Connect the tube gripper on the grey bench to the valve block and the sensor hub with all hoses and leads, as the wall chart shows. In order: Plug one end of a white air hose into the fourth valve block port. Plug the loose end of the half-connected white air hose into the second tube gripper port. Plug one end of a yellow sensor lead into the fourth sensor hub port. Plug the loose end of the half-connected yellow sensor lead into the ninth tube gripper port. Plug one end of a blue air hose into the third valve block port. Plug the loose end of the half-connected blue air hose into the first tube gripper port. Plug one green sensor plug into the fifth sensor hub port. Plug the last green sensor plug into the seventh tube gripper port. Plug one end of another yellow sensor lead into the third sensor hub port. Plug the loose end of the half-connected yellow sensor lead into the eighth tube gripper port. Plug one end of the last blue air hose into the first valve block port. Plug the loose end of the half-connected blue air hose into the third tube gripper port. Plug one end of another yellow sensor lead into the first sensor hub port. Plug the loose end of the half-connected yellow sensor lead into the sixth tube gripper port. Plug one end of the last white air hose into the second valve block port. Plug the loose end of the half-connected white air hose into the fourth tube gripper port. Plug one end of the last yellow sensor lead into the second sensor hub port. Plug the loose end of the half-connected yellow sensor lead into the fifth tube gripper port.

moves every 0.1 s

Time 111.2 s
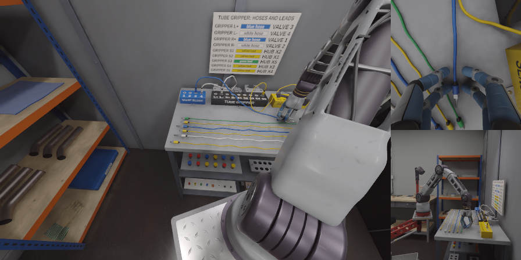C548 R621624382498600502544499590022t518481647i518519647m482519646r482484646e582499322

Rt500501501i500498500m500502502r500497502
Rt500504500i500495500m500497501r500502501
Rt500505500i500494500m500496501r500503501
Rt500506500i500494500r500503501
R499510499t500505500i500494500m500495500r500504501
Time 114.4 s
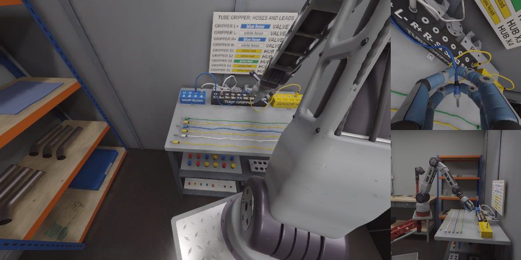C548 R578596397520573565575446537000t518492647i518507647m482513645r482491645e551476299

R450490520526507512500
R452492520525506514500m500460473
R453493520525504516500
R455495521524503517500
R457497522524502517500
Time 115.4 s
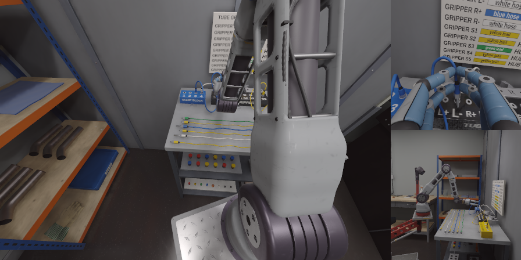C548 R535590420508510599599489493000t518493646i518507647m482513645r482491645e533494328

R488508518513499510500
R494508515508499506500
R497506510
R499503504502500501500
hold
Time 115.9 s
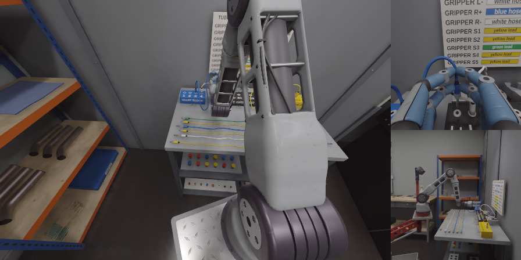C548 R532592426507497600600500493000t518493646i518507647m482513645r482491645e531503337

R500501500500500500500
hold
hold
R500500501
hold
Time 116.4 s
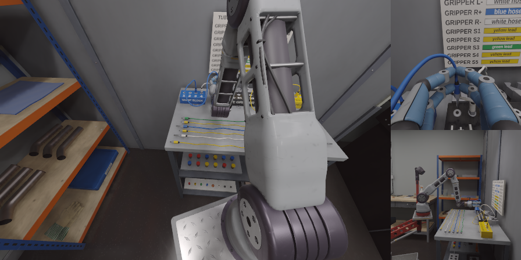C548 R532592426507497600600500493000t518493646i518507647m482513645r482491645e531503338

hold
R500503501501500502500
R500506501502500503500
R500509501
R500510501
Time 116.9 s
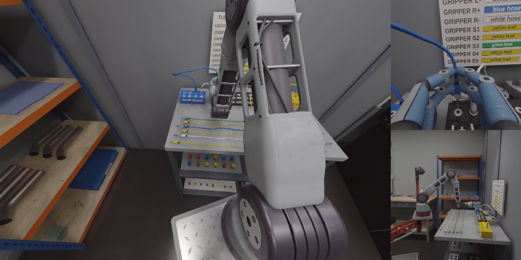C548 R532594427507496600600503493000t518493646i518507647m482513645r482491645e531505340

R500510501
R500508500
R500508500
R500509500
R500507500
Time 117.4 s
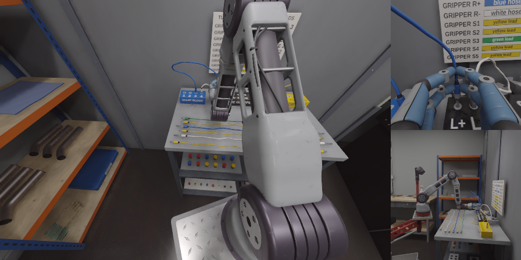C548 R532599427507496600600503493000t518493646i518507647m482513645r482491645e530509343

hold
hold
R500500501
hold
hold
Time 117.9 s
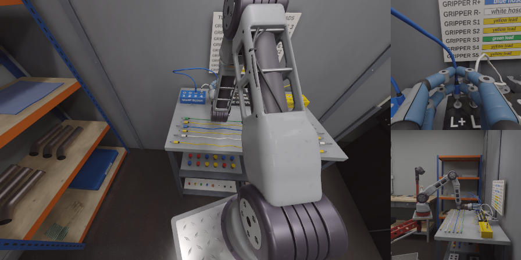C548 R532599427507496600600503493000t518493646i518507647m482513645r482491645e530510343

R500505500
R500511500
R500514501
R500517500
R500518501
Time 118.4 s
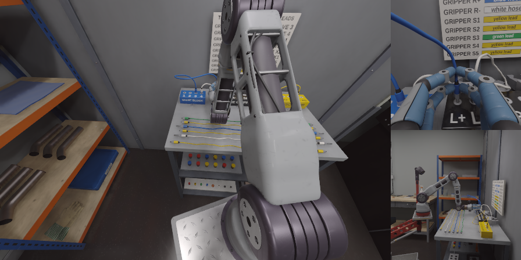C548 R532602427507495600600502493000t518493646i518507647m482513645r482491645e530513345

R500520501
R500521501
R501522501
R501516502
R501514502
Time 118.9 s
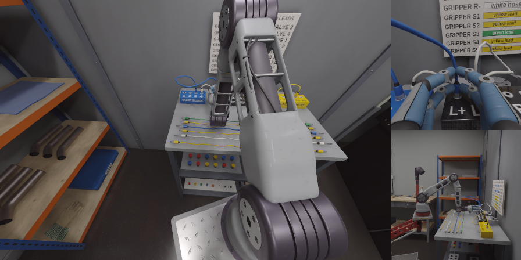C548 R532605427507494600600502493000t518493646i518507647m482513645r482491645e529516348

R500510502
R501505502
R501501502
R501498502
R500498502
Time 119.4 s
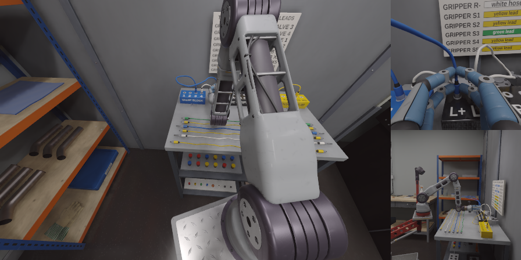C548 R532605426507496600600502493000t518493646i518507647m482513645r482491645e530514346

hold
hold
hold
hold
hold
hold
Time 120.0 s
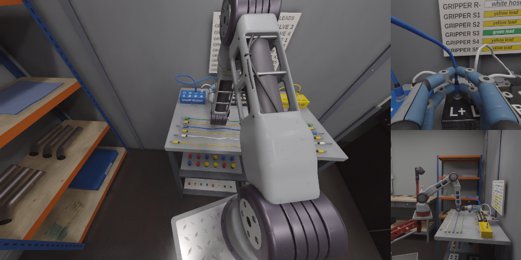C548 R532605426507496600600502493000t518493646i518507647m482513645r482491645e529514346

Rt500525484i500463473m500464478r500533478
R501500501t500508493i500484489m500483491r500514492
Rt500489499i500510498m500505499r500492500
R500500500t500484501i500518500m500512501r500485502
R500500499t500482502i500520501m500515502r500484502
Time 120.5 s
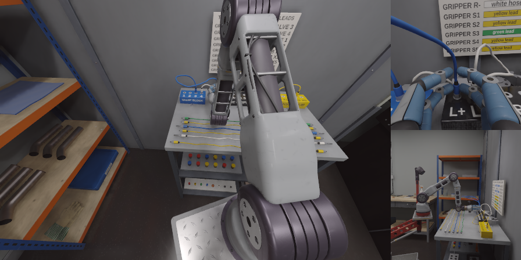C548 R532605426507496600600502493013t518484645i518513645m482514644r482485645e530514346

R500500496t500489501i500513501m500515502
R501500488498500500500t500497500i500505500m500515502r500496500
R501499478495500499500i500500501m500515502
R502494466490499494500t500502500i500499500m500511502
R504490459485498489500i500499500m500498500r500501500
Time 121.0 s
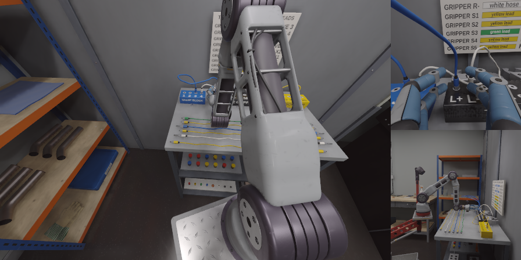C548 R532604417506503600600499494035t518475647i518526647m482532647r482474646e530508342

R512485458480498482500m500494500
R520484462476497475500m500493499
R529482467475496471500
R537483470475495470500m500498500
R546485473474493471500
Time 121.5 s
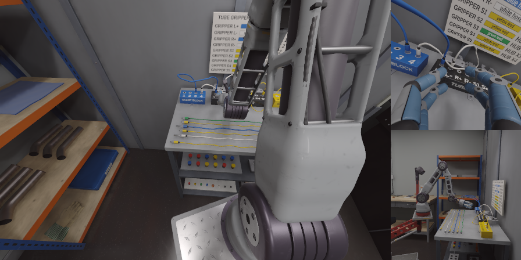C548 R543597398510538592590457508033t518475646i518525646m482526646r482475646e538483313

R553487476474492472500
R558489478473491474500
R561491480473491476500
R563494481474491480500
R564497483474490484500
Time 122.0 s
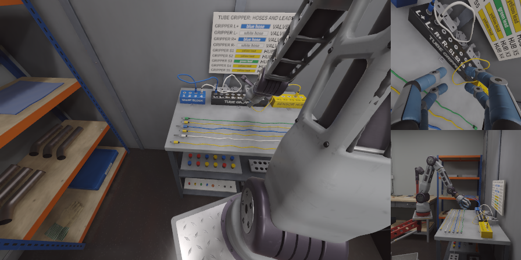C548 R573593386520569569561436547033t518475646i518525646m482525647r482475647e547472289

R564499484474489488500
R565501486475489491500
R568505486476488494500
R570507485476488497500
R567509486477487499500
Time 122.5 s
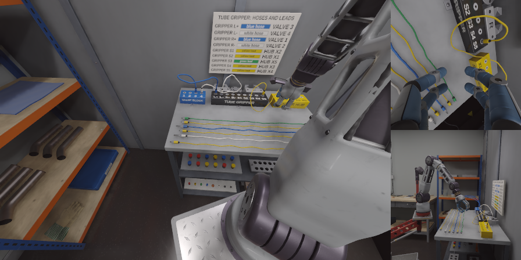C548 R606594378519590539538457582033t518475646i518525646m482525647r482475647e559475291

R565513488478486501500
R565518490480484504500
R562522492481483506500
R553525494483484508500
R541527497486486508500
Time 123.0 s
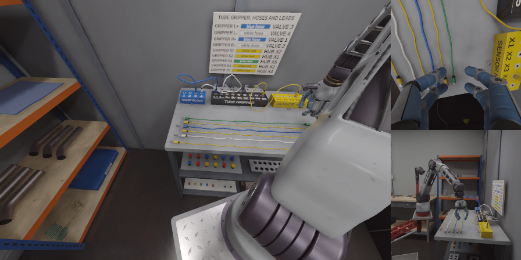C548 R637603372504599509514490599033t518475646i518525646m482525647r482475647e582489306

R526526499491490506500
R514523502495494503500
R505513502497498501500
R501505501
R500500500500500500500
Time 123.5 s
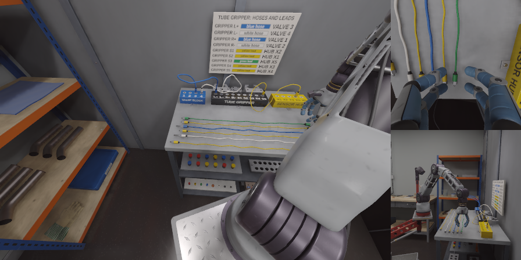C548 R644612371497600499504501600033t518475646i518525646m482525647r482475647e591499313

hold
R500500500
R499501500t500501500i500499500m500498500r500502500
R499507501500502500500t500505500i500495500m500495500r500505500
R499514502500504500500m500495500
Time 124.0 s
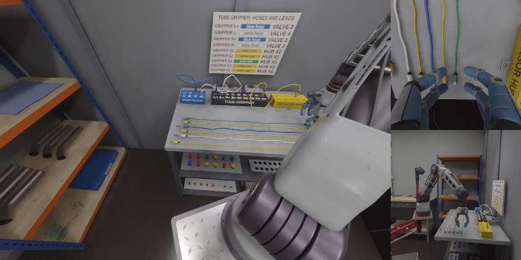C548 R644613372497600500505500600031t518477646i518524646m482523647r482477647e592499314

R499519502501506500500t500504500i500495500m500495500r500505500
R499518502501506500500t500503499i500495499m500495499r500505499
R500515501500504500500t500509497i500486495m500486495r500514495
R500512501500502500500t500501500i500498500m500497500r500502500
R500508500i500503501m500503501r500497501
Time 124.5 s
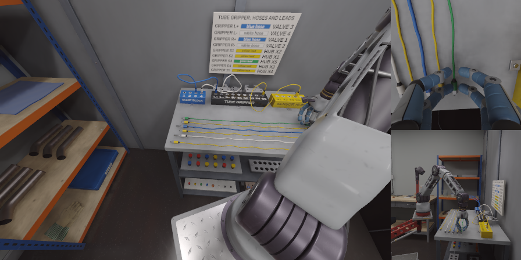C548 R644621372497600500512500599010t518486645i518512644m482512644r482488644e594502316

R500506500t500496502
R500504501r500495501
R500503503r500498501
R500504503
R501506502
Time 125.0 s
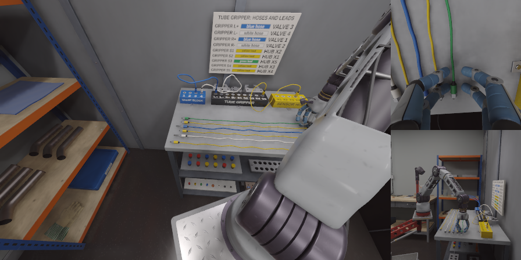C548 R644624373497600501513500599021t518482647i518518646m482518646r482481647e594504317

R501507502
R500509502
R500509502
Rm500502501r500501501
hold
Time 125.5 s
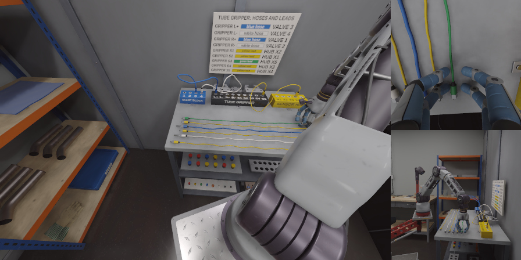C548 R644624374497600500513500599021t518481647i518519646m482517646r482480646e594504318

hold
Rt500504500i500498501m500499501r500502501
Rt500505500i500496501m500497501r500504501
Rt500505500
Rt500505500i500495500m500496501
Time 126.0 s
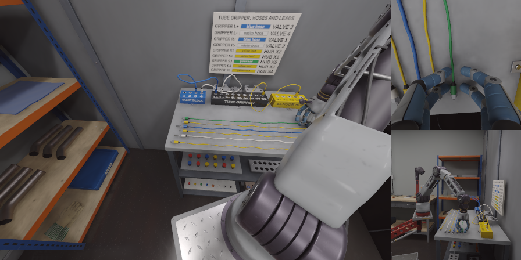C548 R644624374498600500513500599015t518486647i518516647m482515646r482480646e594504318

Rt500505500i500494500m500496501
Rt500505500m500496501r500504501
Rt500505500i500495500m500495500r500504500
Rt500505500i500494500m500495500r500504500
Rt500505500i500494500m500495500r500504500
